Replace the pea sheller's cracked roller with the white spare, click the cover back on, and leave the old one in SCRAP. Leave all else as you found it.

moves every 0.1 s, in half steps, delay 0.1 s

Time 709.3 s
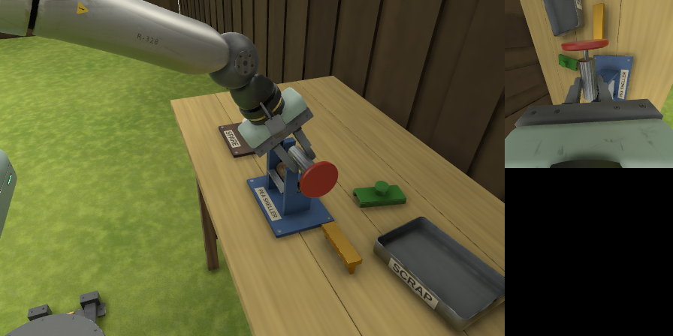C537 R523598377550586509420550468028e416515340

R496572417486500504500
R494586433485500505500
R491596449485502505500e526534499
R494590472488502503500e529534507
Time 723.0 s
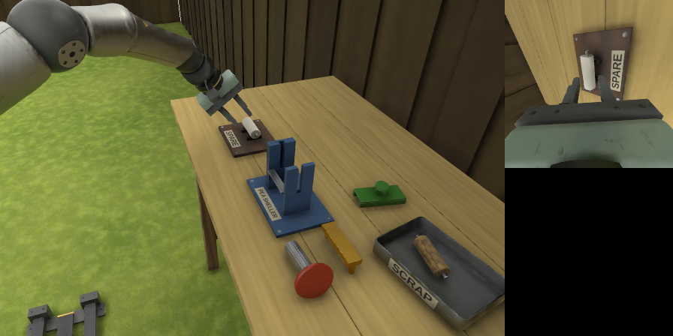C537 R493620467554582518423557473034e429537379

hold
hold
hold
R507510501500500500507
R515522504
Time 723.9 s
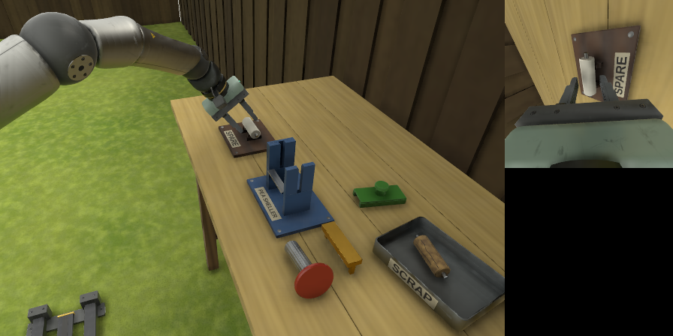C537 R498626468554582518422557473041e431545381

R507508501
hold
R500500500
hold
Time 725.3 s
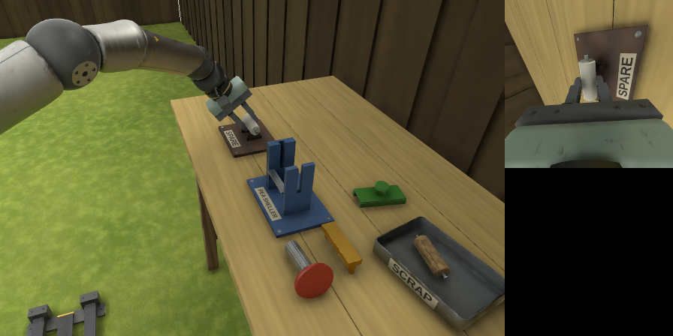C537 R499620467552583518421555473027e431543380

R513426455494500516500
R516430438493500518500
R521440425494500520500
R523448418494500520500
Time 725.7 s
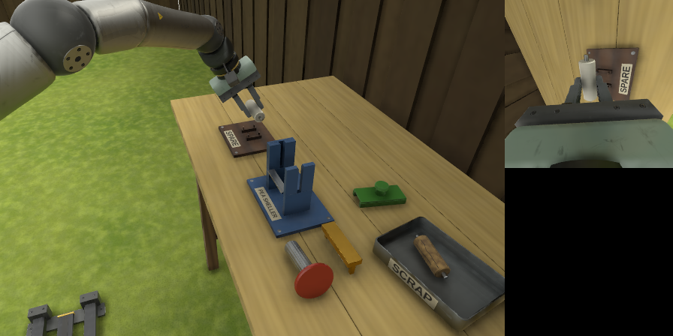C537 R503605452540590514414543471027e436533369

R525454412494500520500e533470435
R526462410494500520500
R530468406493500518500
R530472406491500519500
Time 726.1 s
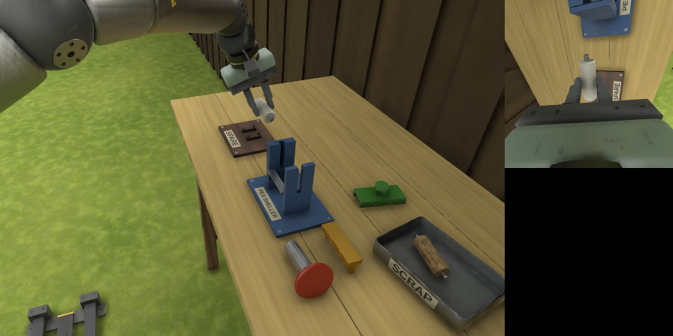C537 R509597435528595510410530469027e442527355

R528480406492500521500
R530486404494500520500
R530494404493500518500
R530504406493500518500
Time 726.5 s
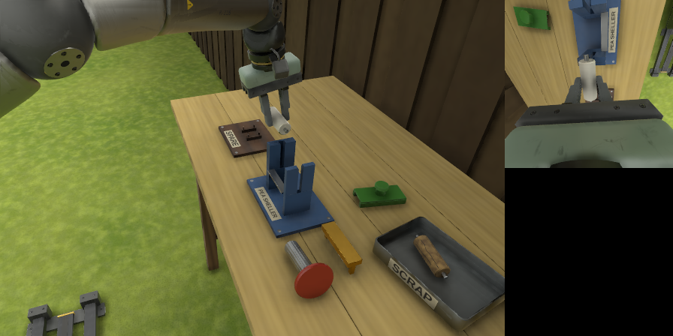C537 R515594413513599505406514468027e447526344

R527516422494500516500
R519522448495500513500
R507520475
R503510492
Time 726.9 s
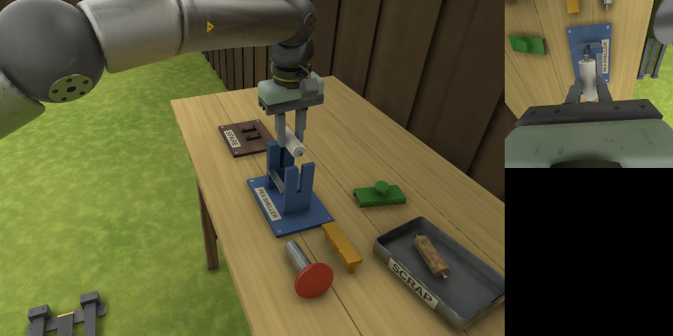C537 R519598401504600501406504467027e451530339

hold
hold
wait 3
R499500503
hold
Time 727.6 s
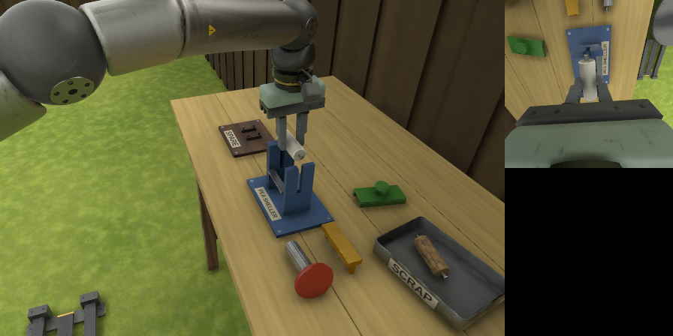C537 R519598401504600501406504467027e451530339

hold
hold
R500502500
R501504497
R501512497e507508495
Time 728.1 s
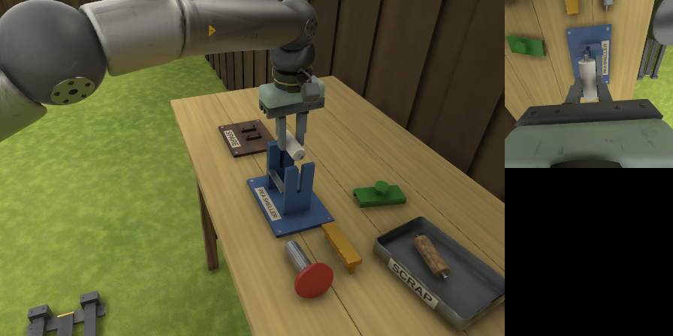C537 R519599401504600501406504467027e451530339

R500518500e509512496
R500522500
R500524500501502502500
R500532500498502505500
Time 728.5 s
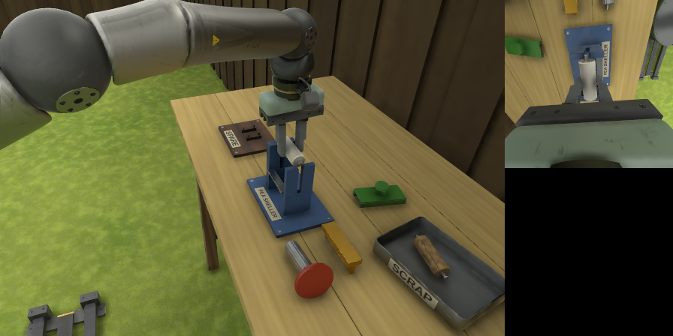C537 R519604401503600501405504468027e452533339

R500538500497500508500
R500540500496500511500
R500540500496500511500
R499536503497498508500
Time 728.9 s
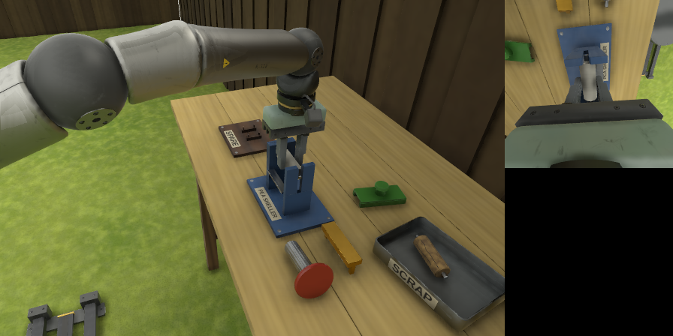C537 R519613401495600498406495468027e454541342

R499530498497500508500
R499526498499500507500
R498522501498500505500
R500510500
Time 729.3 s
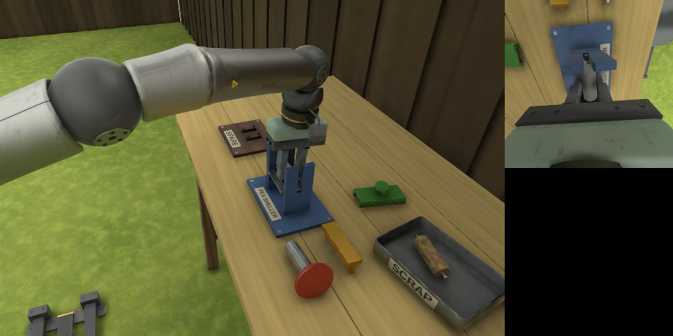C537 R519618401491600497406490468027e456547345

hold
hold
R500502500500500500514
hold
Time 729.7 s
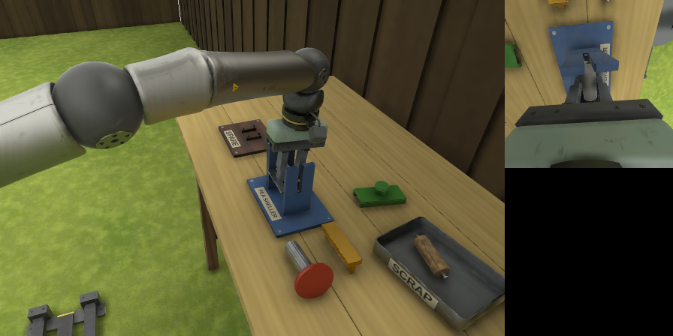C537 R519619401491599497406490468028e456548346

hold
hold
R501490502
R503470501
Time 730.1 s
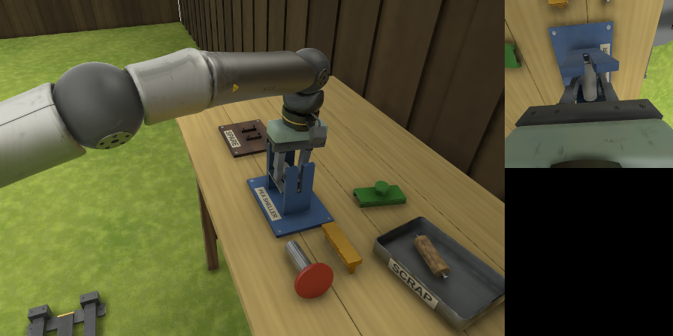C537 R519617401490599496406490468041e456548346

R504442494499498494500
R505416482499498483500
R499414459499498474500
R491434430499498474500
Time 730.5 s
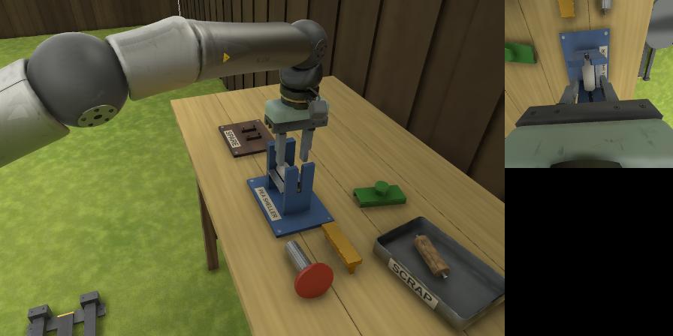C537 R519602397502600496406501467041e452532339

R484468409499496474500e461394401
R480500400499496474500
R480526400499496474500
R482546405498498475500
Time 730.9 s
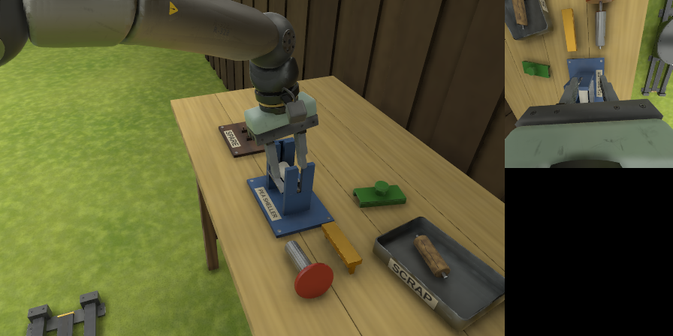C537 R516601375523597496409520464041e441511319

R489564415498498475500
R498576426499496474500
R505572447499496478500
R509558472500498485500
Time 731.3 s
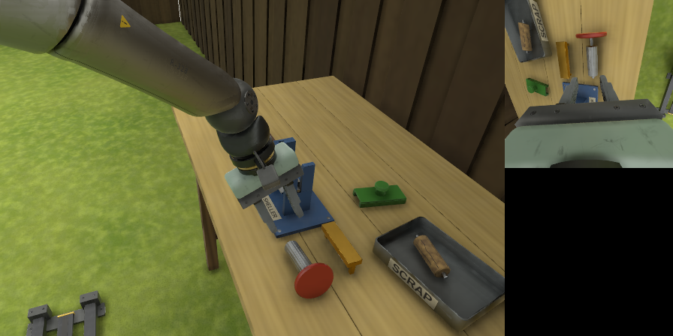C537 R515617359542591496415537462041e437506317

R510536489500498491500
R505516498
R502502499499500498500
hold
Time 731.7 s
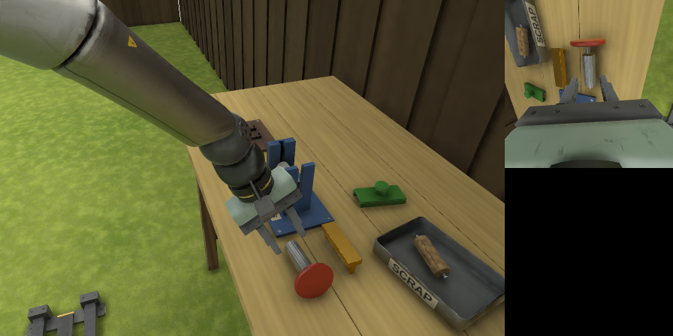C537 R516620358545589496417540461041e438507319

hold
R506516499500504500500
R513532499500506500500e522524505
R516540497
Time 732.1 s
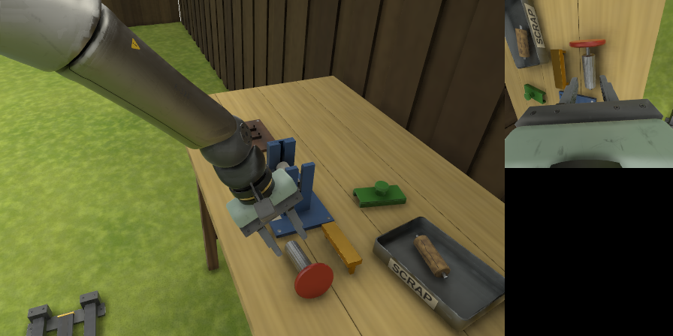C537 R518625358545589495416540463041e440509320

R518538496500502500500
R517532499
R513524499
R505512498
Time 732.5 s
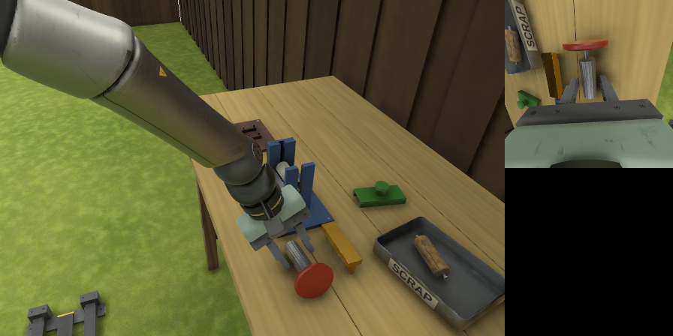C537 R521631357545589494416540464041e444515321

hold
R500500500
hold
R500500500500500500460
hold
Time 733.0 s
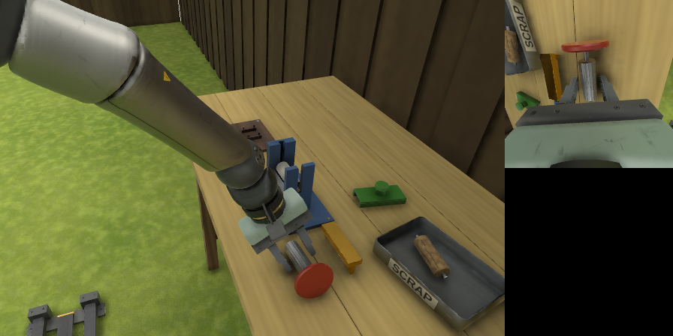C537 R521631357545589495416540464033e444515322

hold
hold
R500496500
R500480500
R497458503502500499500
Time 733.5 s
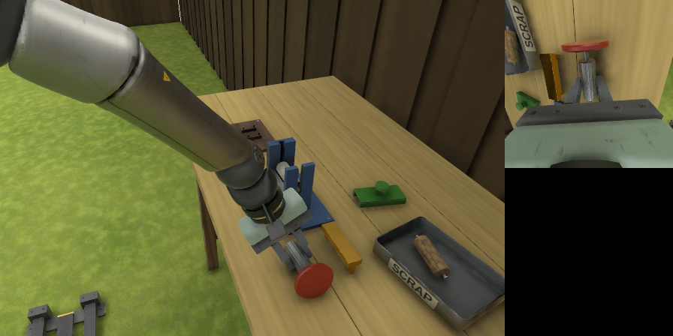C537 R521631357545589495416540464028e444514321

R486432517507500497500
R477414532511498495500
R472410550511498495500
R470420561511498495500
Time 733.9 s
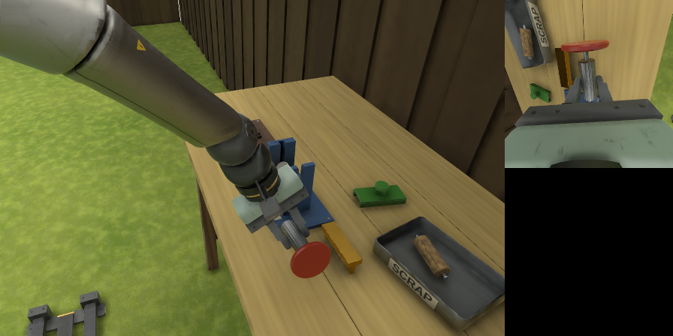C537 R517613364547588501417545466028e435504319

R476430574511498495500
R484434582513498494500
R496444589513498494500e493496518
R506458593510498493500e506508524
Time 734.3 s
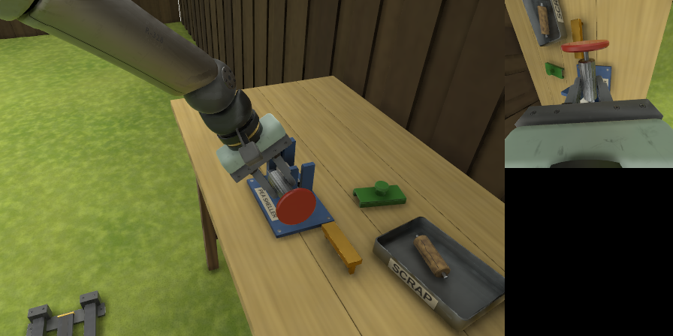C537 R513600379550586509419550469028e430500322

R519474597512498492500
R527490591513498494500
R527508565509498496500
R521518537505498498500
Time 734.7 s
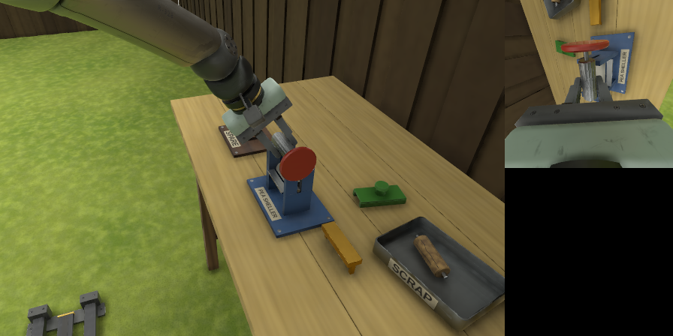C537 R518596399553583517422556473028e435506329

R509512516
R503504501501500497500
hold
hold
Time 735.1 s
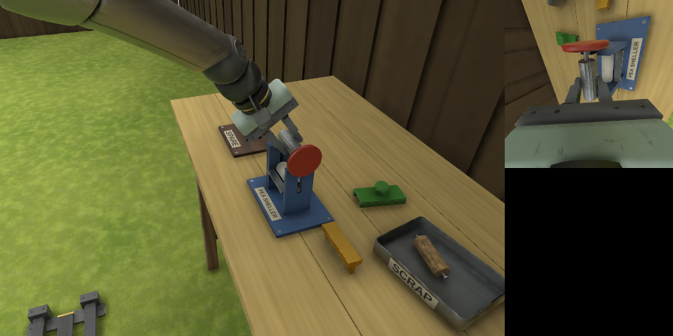C537 R520599402554582519423557473028e436507331

R500498500
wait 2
R499500498
R499504498
R500512500
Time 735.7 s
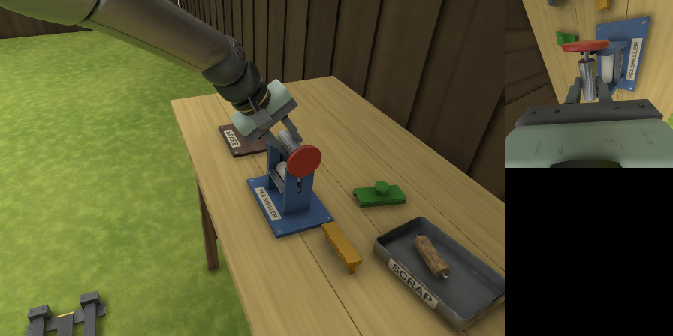C537 R520599402554582519423557473028e436507331

R500520500
R500522500
R498522501
R498524501
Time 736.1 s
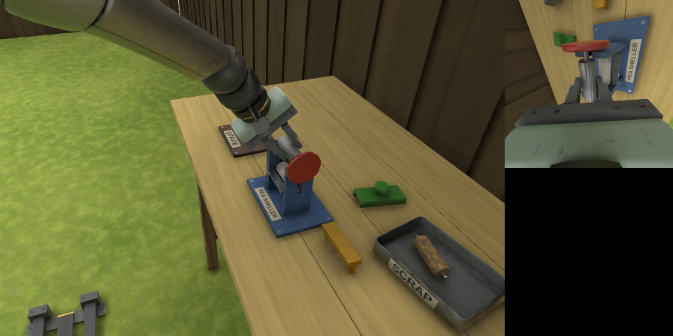C537 R520604402554582519423557473028e437509333

R497526499
R498524501
R500522500
R500520500
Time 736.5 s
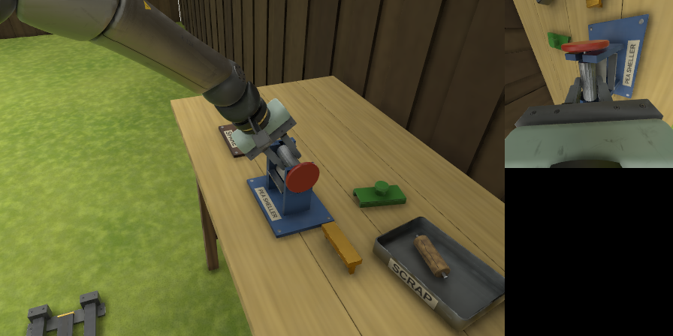C537 R520610402554582519423558473028e438511335

R498514501
hold
hold
R500500500
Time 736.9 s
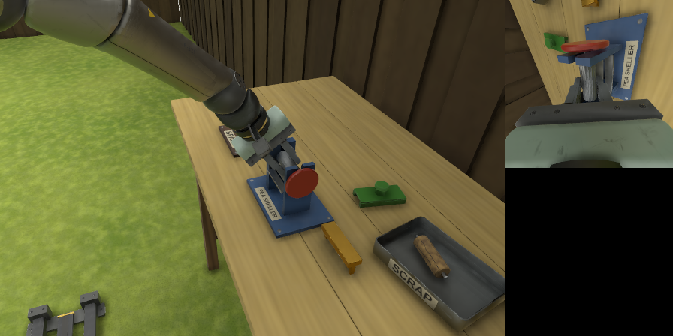C537 R520612402554582519423558473028e439512336

hold
R500502500501500502514
hold
hold
hold
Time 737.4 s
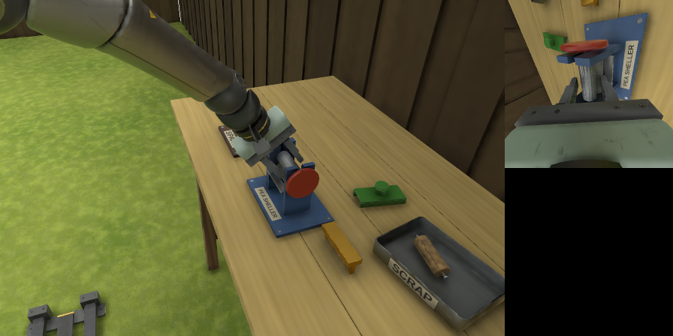C537 R520612402554582519422557473042e439512336

R495492498
R487478495
R479464483
R479454463
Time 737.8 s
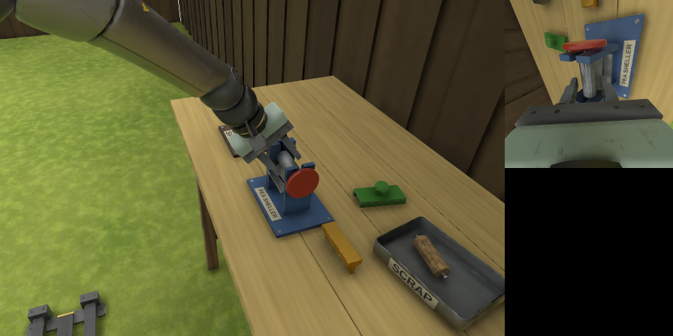C537 R516607399554582519422557473042e436508334

R487454440
R502466420
R518488411
R533512411500500500500e508500448
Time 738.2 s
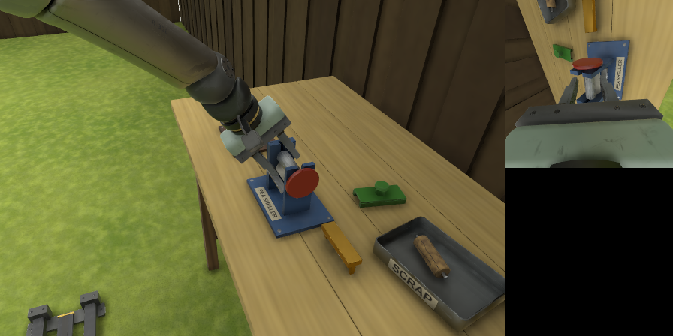C537 R517601384554582519422557473042e431501323

R541532420e523516457
R551548432e535530469
R554560445e544542481
R554568459e546548490
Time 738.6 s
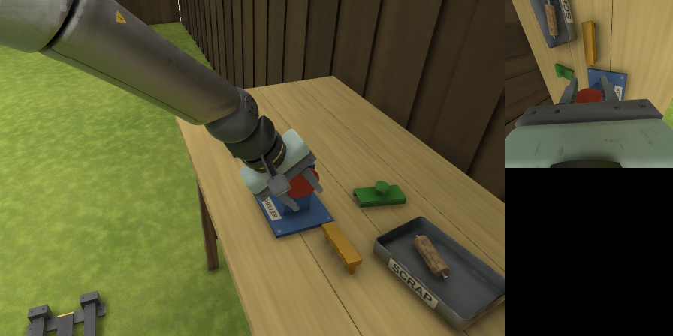C537 R529612368554582519422557473042e438507315

R544562472e540546497
R532546488e529536502
R520526496e518522505
Re507508506
